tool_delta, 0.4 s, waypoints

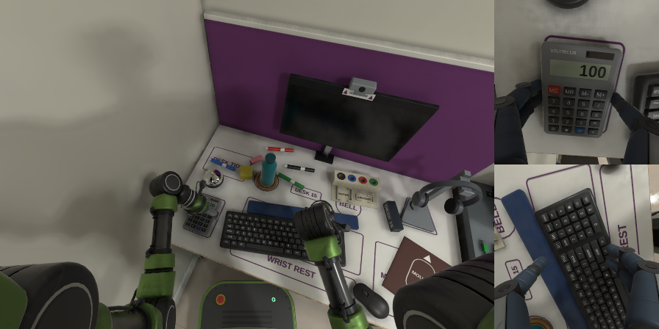R 233 752 222, 19 98 -9, -45 0 -89, 87, tips 0 -52 145, 12 51 146, -12 51 147. L -170 830 318, 3 99 11, 94 1 -34, 97, tips 0 58 145, 12 -56 147, -12 -56 146. Base. Head 0 57. Camera 1597, 0 84 54, 100 0 0

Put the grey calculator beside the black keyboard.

R500500500500500500501t500500500i500500500m500500500 L509506473500500497516t500509500i500492500m500492500 B500500500 E500500
